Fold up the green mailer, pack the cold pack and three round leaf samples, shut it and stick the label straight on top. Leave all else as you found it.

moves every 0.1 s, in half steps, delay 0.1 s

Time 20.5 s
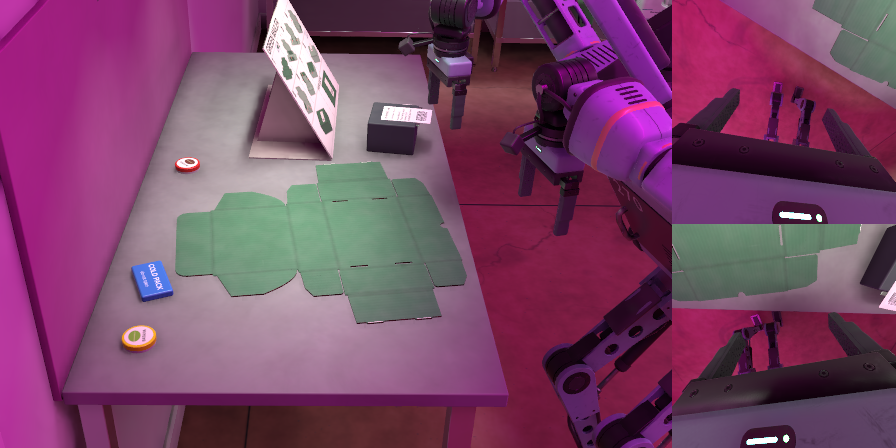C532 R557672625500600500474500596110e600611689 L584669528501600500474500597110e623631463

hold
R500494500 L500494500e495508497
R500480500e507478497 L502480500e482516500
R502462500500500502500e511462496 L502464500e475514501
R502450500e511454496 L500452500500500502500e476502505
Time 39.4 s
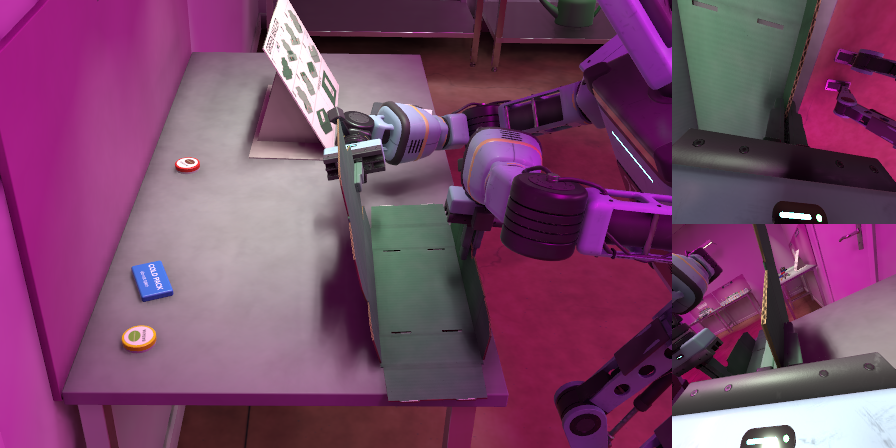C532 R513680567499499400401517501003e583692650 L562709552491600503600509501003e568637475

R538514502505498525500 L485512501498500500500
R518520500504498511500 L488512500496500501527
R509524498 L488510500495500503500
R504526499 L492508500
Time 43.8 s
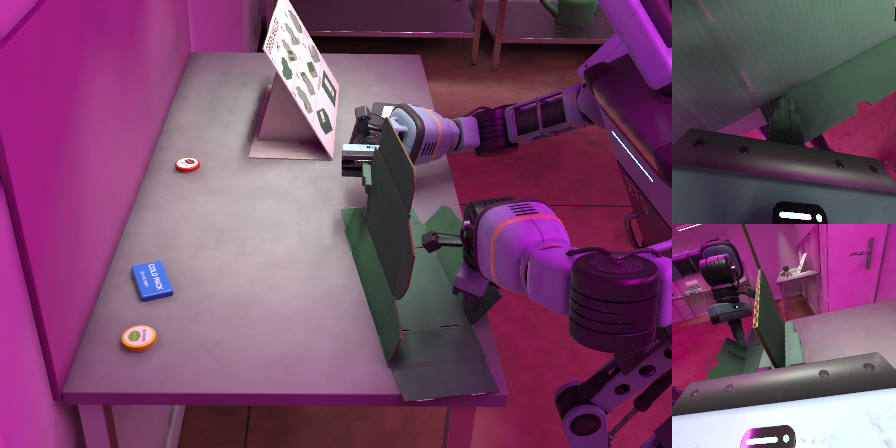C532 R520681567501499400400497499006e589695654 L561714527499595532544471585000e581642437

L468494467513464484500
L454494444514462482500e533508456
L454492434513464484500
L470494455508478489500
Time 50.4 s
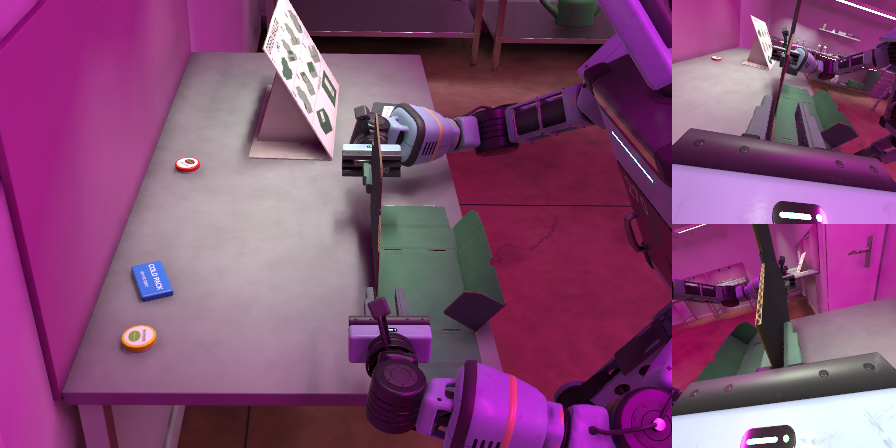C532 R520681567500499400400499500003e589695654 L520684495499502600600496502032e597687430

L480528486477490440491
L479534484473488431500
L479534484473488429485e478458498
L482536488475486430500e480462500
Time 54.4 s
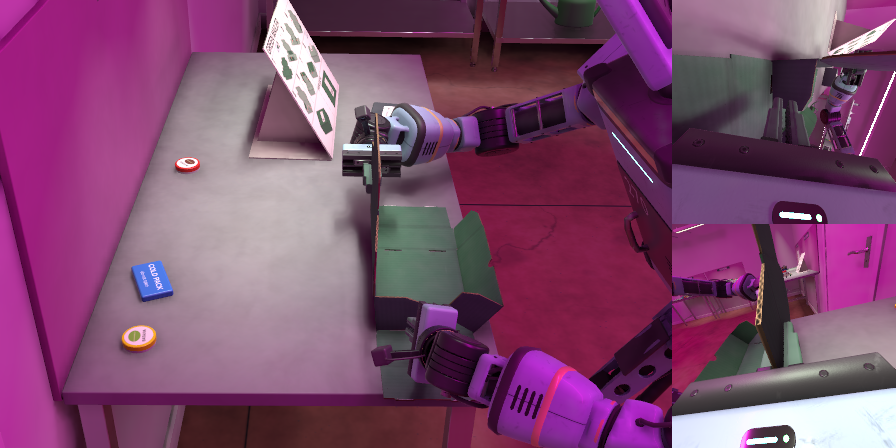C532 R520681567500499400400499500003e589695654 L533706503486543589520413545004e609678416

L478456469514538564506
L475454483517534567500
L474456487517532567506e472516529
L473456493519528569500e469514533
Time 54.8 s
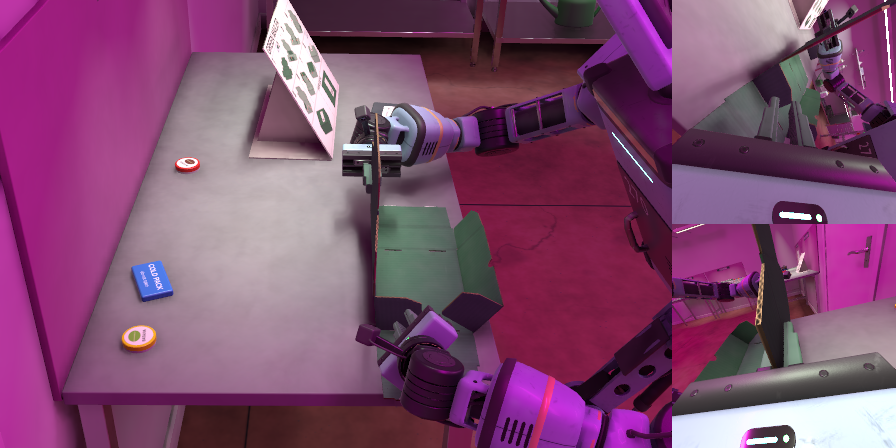C532 R520681567500499400400499500003e589695654 L529696495495528596568431524021e606683420

L471458500521522569505e470518537
L472462509522516572500e474524540
L473466515525510570506e476524538
L477474514521506557500
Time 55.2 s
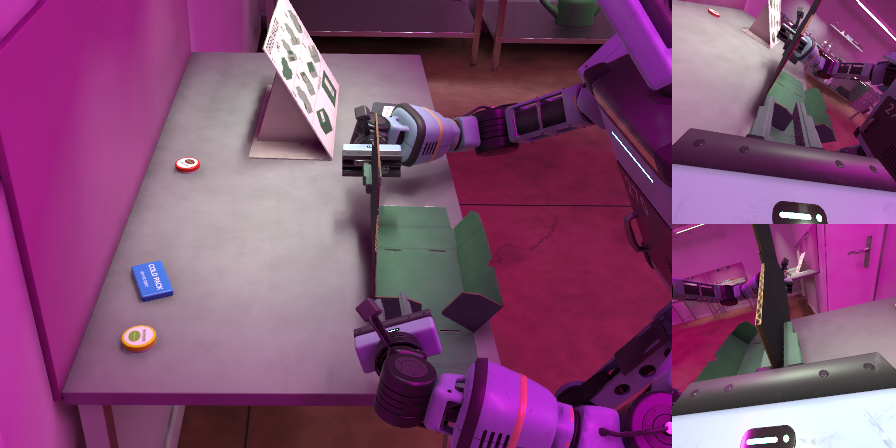C532 R520681567500499400400499500003e589695654 L523687496499510599597474504032e600686427

L484482509516504542500
L491490504509502524500
hold
L498500500
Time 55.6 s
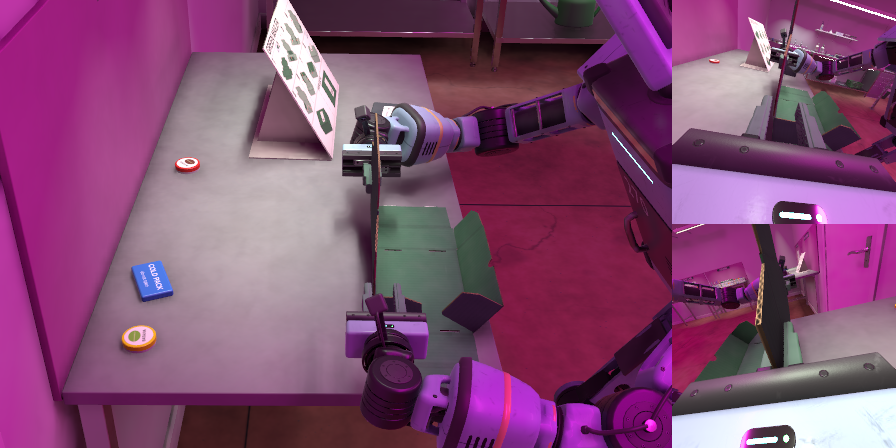C532 R520681567500499400400499500003e589695654 L520684498500500600600500500032e596690433

hold
L500500502
L498500518
L497500536500500500496
L496498562
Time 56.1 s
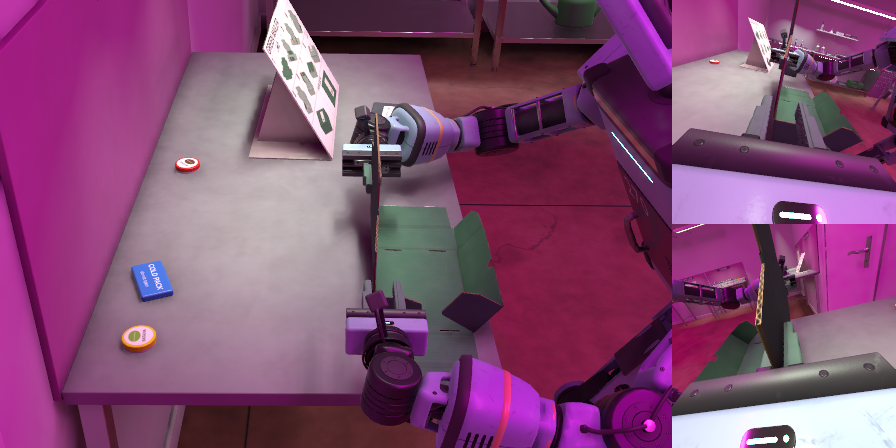C532 R520681567500499400400499500003e589696654 L520684500500500600600500500031e596690434

L494496580500502500500
L493496584e479502533
L495496576500502500497
L496498552
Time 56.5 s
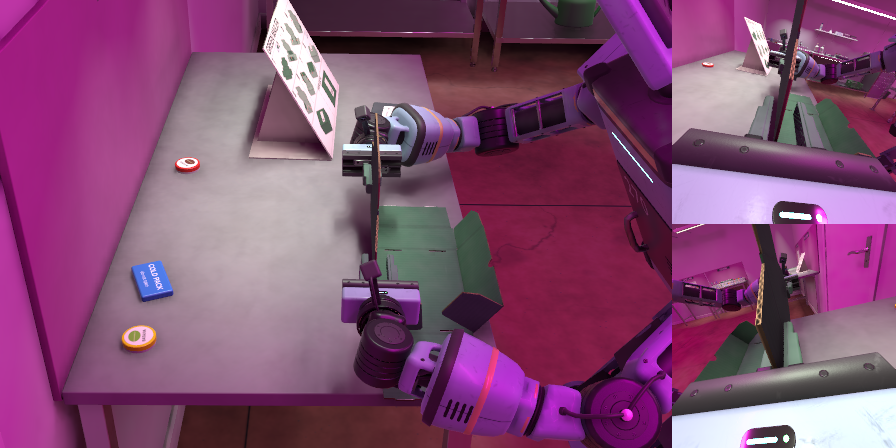C532 R520681567500499400400499500003e589695654 L519682517501500600600501499025e592692440

L497500526500500500490
L497500505
L500502500500500500492
R503510496 L502510500
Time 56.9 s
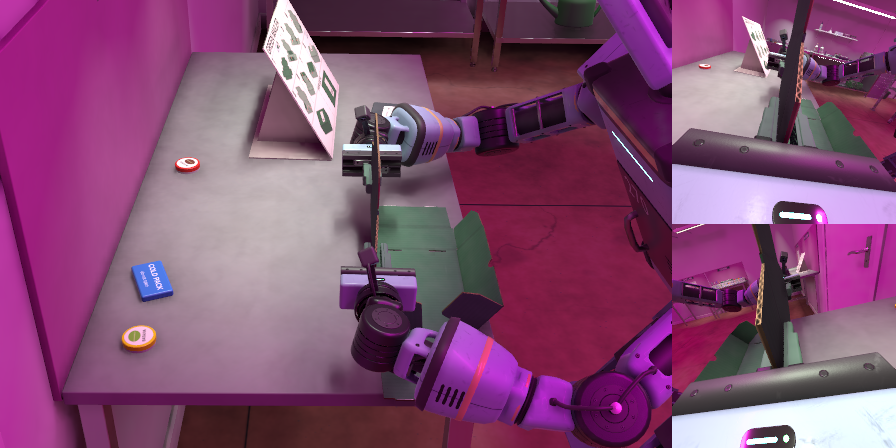C532 R520681567500499400400499500003e589695654 L519682522502500600600501498015e590692444

R505506497 L502516498500500500495
R507504497 L502516498
R504502499502498498510 L502520498
R502502509
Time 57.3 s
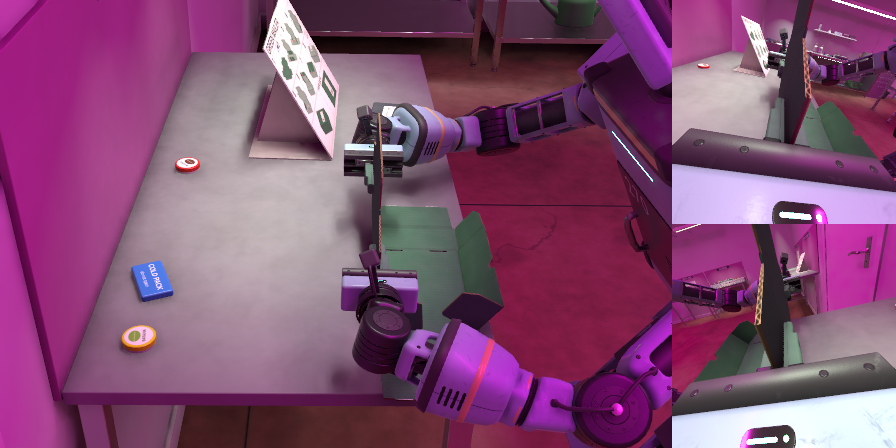C532 R521681567500499400400499500004e590696654 L519683522502499600600501498003e591693444

R499502524501500496517
R498500563
R497500597e522480541
R495506599505502487500e522470545
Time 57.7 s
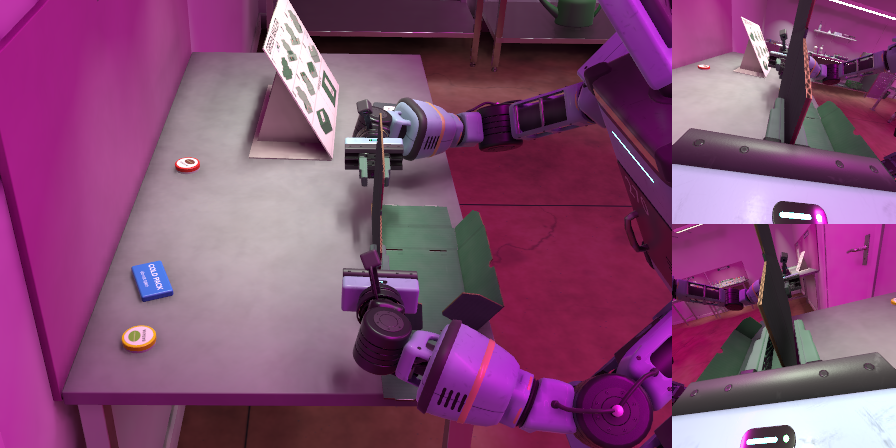C532 R521681577500500400400500500028e592695657 L519683522502499600600501498003e591693444

R492514580510506471500
R486524550516510452500
R482534529523512437494
R482536521526514430500
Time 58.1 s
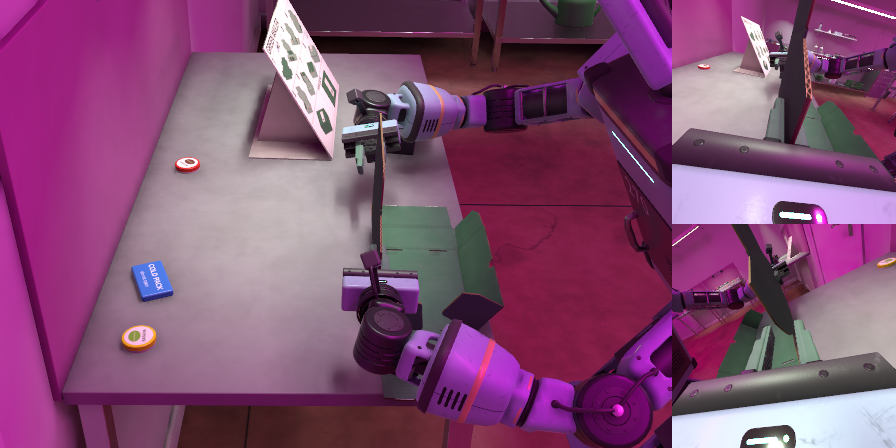C532 R519685592496510401404527507028e596688666 L519683522502499600600501498003e591693443

R484538521527516428490e489458516
R485540522524516429500e484462509
R486540520524518429495e480468500
R488542508524524431500e484474499
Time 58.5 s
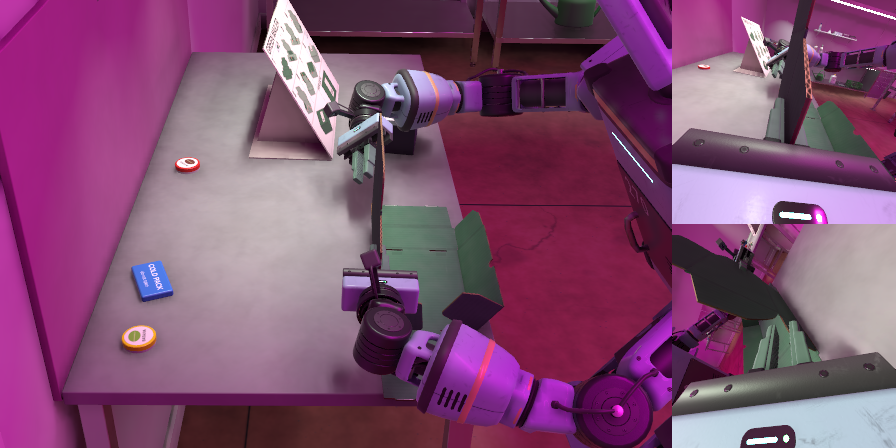C532 R516694597496532405432569526011e593680669 L519683522502499600600501498003e591693443

R490544498524530433497
R493548493525532434500
R496548487522532439495
R508542471515526454500
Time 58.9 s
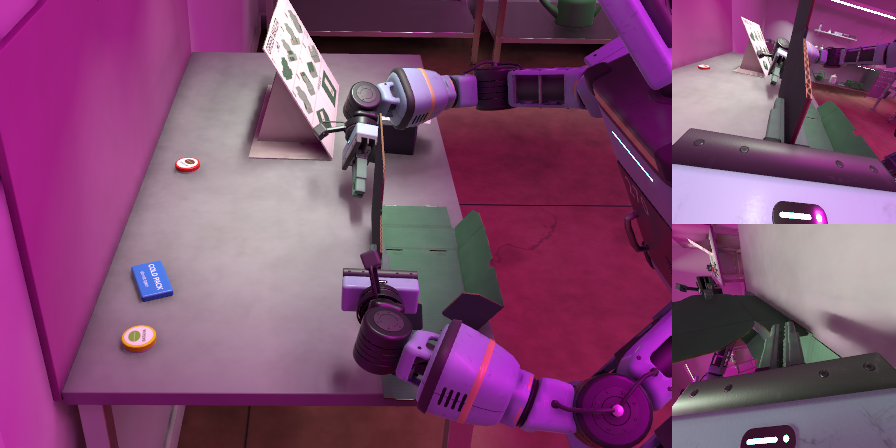C532 R514702596497549413474584548005e590675668 L519683522502499600600502498003e591693443

R523534456505516473500
R550520455498512487500
R573510464495514495500e553492543
R571502459494524501500
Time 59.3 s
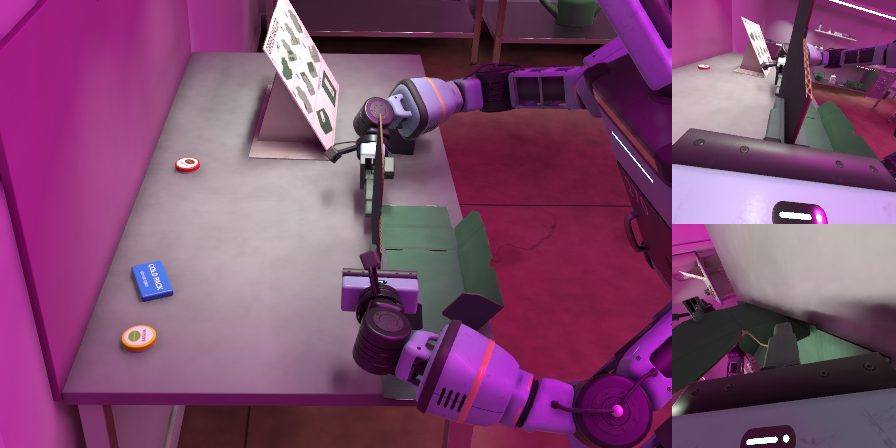C532 R522709588496555416503584554000e591676669 L519683522502499600600501498003e591693443

R562502445491534502500 L500520500498498498500
R538502444489532502500
R514500452491526502500
R500500459493524503500e490490498
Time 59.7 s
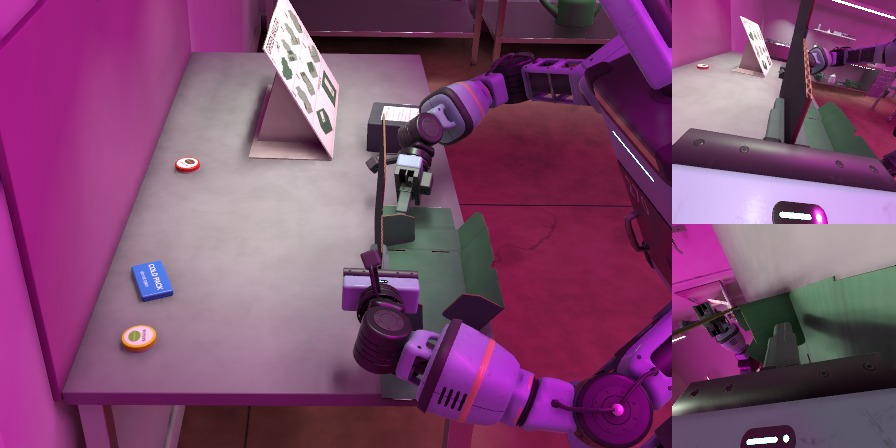C532 R534710577476549416513587547000e602673677 L520683522502499600600501498003e591693444

R498500461494522501500
R492500458494522501500
R475500450493520503500
R462500447495520503500e476562458
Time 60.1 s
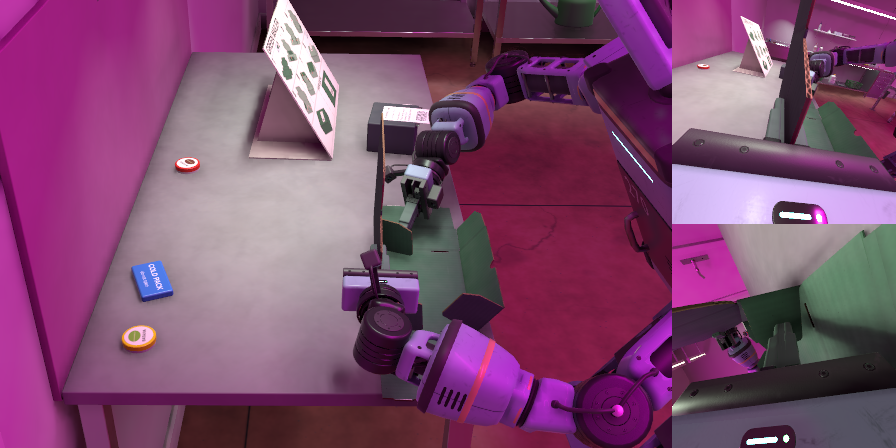C532 R533709570463545419519589541000e599672676 L520683522502499600600501498003e591693443

R459500459496516501500e484566458
R464502476
R478502489
hold
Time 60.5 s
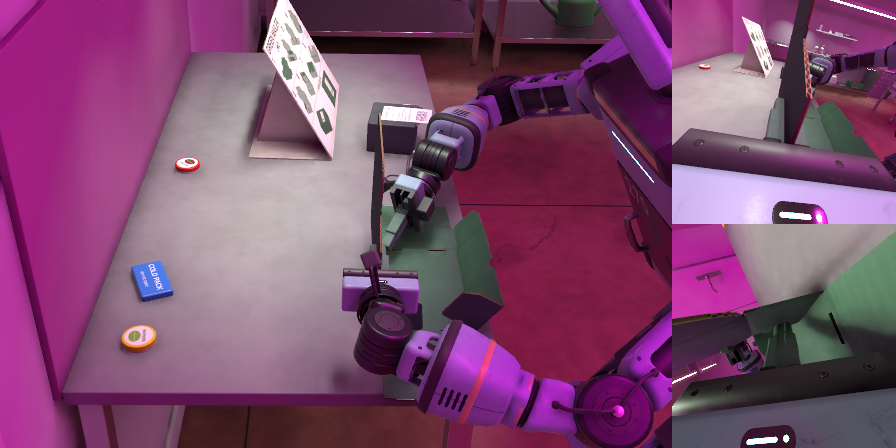C532 R525709561454542422521591536000e594682668 L519683522501499600600501499003e591693443

hold
hold
hold
hold
R496502501
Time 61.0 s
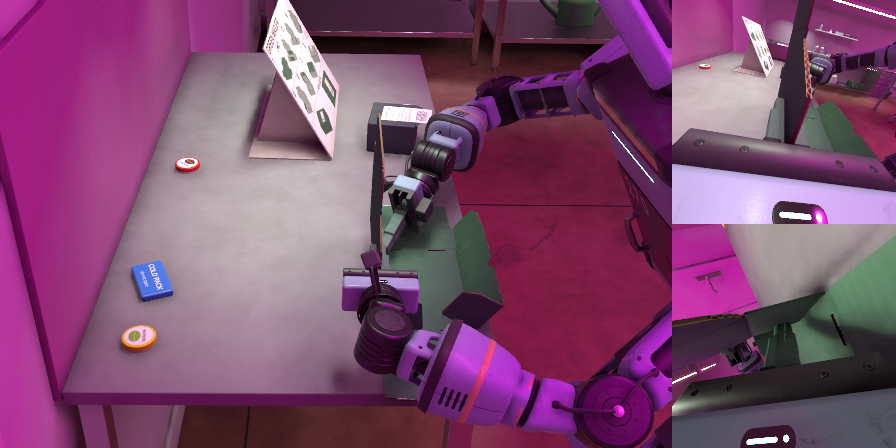C532 R525709560454542422521591536000e594683668 L519683522501499600600501499003e591693443

hold
hold
R501502504
R521502518502498500500
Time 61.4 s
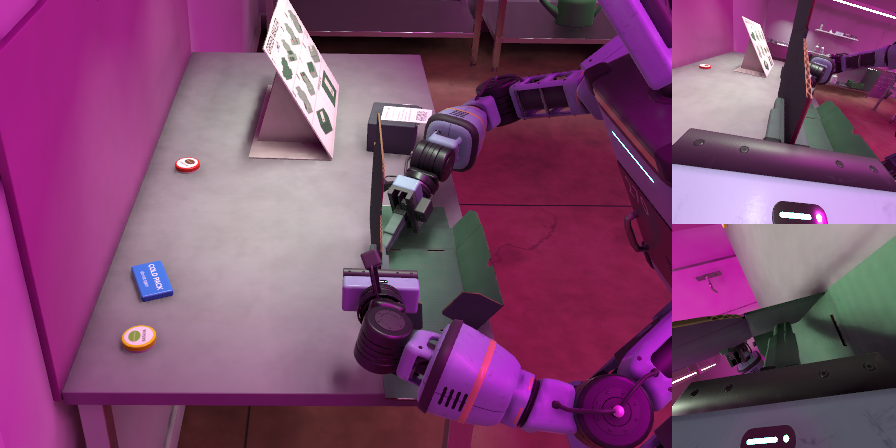C532 R525709561454542422521591536000e594683668 L519683522501499600600501499003e591693443

R540502535502492498500
R540500543505484497500
R528500544507480497500
R522500545509478496500e524476523
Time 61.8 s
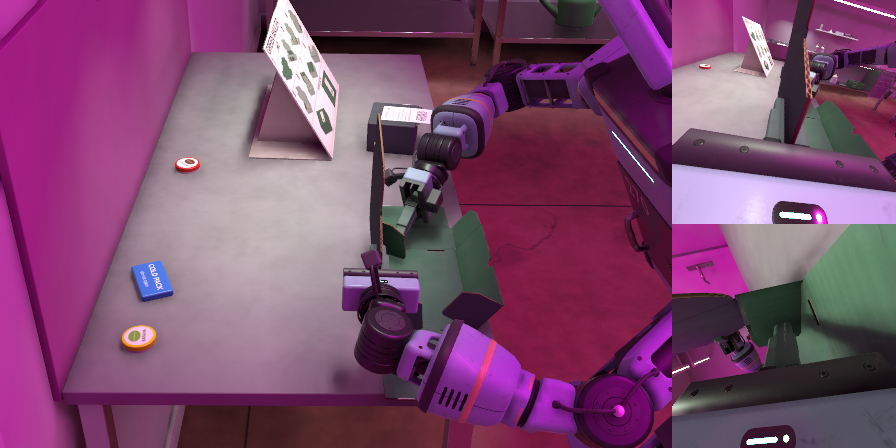C532 R532709568461545420519589541000e599676674 L519683522501499600600501499003e591693443

R525500550511476494500e531494520
R538496573518470493500e540482526
R555494595526464493500
R576500591526464493500
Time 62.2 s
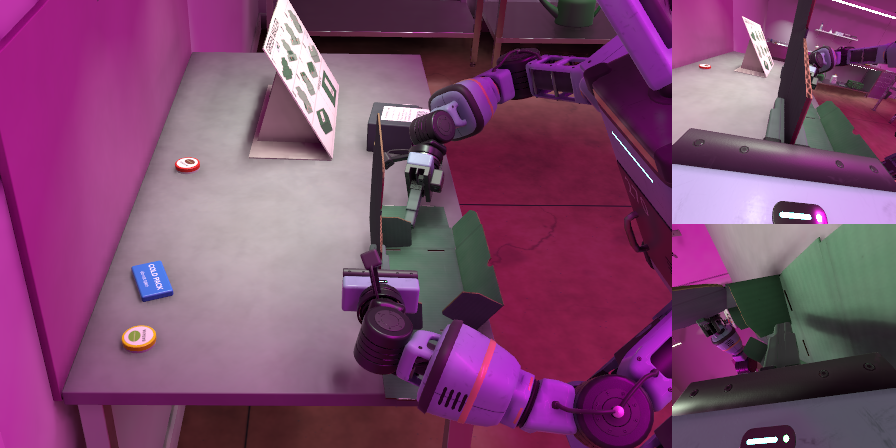C532 R539709583479555419513583554000e605672680 L519683522501499600600501499003e591693443

R594512572524470495500
R606518550523476496500
R607524525520482500500
R591532494518490512500
